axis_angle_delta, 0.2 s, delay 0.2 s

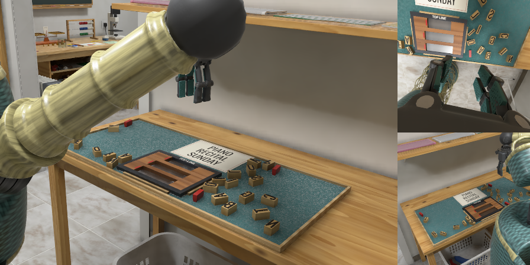R 583 -256 312, 0 0 -100, -7 -100 0, 57. Camera -206 -1054 601, 67 66 -34, 71 -70 4

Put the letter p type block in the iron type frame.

position: 1.9 -0.2 -9.9; rotation: 0.00 0.08 -1.00 19.2; gripper: 5.1
